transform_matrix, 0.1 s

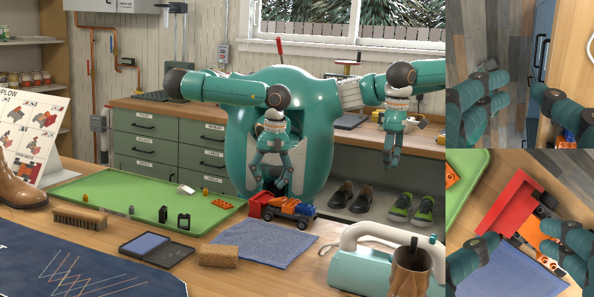R 433 1 98, 1 -3 -100, -35 94 -3, 37, tips 0 -28 146, 12 27 146, -12 26 147. L 402 314 172, 0 0 -100, 94 -35 0, 18, tips 0 18 146, 12 -18 147, -12 -16 147. Base. Camera 1728 71 541, -95 -15 -26, -17 99 4
right matrix: -0.936 -0.353 0.011 0.433 -0.353 0.935 -0.028 0.001 0.000 -0.030 -1.000 0.098; gripper: 0.037; thumb: 0.000 -0.028 0.146; index: 0.012 0.027 0.146; middle: -0.012 0.026 0.147
left matrix: 0.348 0.938 0.001 0.402 0.938 -0.348 -0.003 0.314 -0.002 0.002 -1.000 0.172; gripper: 0.018; thumb: 0.000 0.018 0.146; index: 0.012 -0.018 0.147; middle: -0.012 -0.016 0.147
base: 0.000 0.000 0.000

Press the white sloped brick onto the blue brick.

right matrix: -0.997 -0.077 0.004 0.421 -0.078 0.996 -0.046 -0.032 -0.001 -0.046 -0.999 0.097; middle: -0.012 0.027 0.147
left matrix: 0.348 0.938 0.000 0.402 0.938 -0.348 -0.002 0.314 -0.002 0.001 -1.000 0.172; gripper: 0.019; middle: -0.012 -0.017 0.146
